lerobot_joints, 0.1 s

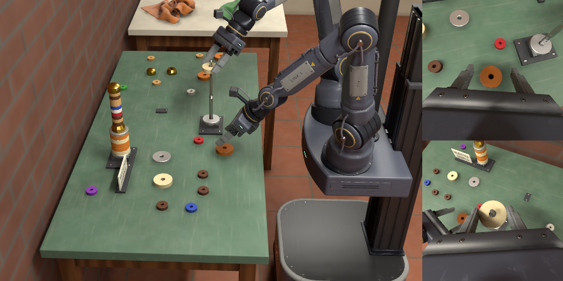R joints -30 16 7 98 -31 40 20, 499 7 988, 57 32 -75, 49 -87 0, 55. L joints -42 12 -37 131 -35 2 16, 450 153 821, 62 -21 -76, -32 -95 0, 75. Torso joints 343. Base. Camera 429 1582 1760, 4 -83 -56, -100 -4 0
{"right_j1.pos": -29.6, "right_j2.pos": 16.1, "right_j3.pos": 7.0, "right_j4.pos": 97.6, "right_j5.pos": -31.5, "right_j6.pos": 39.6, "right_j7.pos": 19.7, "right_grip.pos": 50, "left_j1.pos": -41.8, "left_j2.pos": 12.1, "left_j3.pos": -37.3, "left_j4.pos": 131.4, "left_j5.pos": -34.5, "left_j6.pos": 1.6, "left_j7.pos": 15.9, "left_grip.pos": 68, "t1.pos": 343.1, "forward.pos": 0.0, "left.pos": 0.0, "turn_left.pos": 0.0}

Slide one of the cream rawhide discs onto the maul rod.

{"right_j1.pos": -29.7, "right_j2.pos": 18.2, "right_j3.pos": 4.3, "right_j4.pos": 103.9, "right_j5.pos": -35.8, "right_j6.pos": 31.2, "right_j7.pos": 24.1, "right_grip.pos": 41, "left_j1.pos": -41.8, "left_j2.pos": 12.1, "left_j3.pos": -37.3, "left_j4.pos": 131.4, "left_j5.pos": -34.5, "left_j6.pos": 1.6, "left_j7.pos": 15.9, "left_grip.pos": 68, "t1.pos": 343.1, "forward.pos": 0.0, "left.pos": 0.0, "turn_left.pos": 0.0}
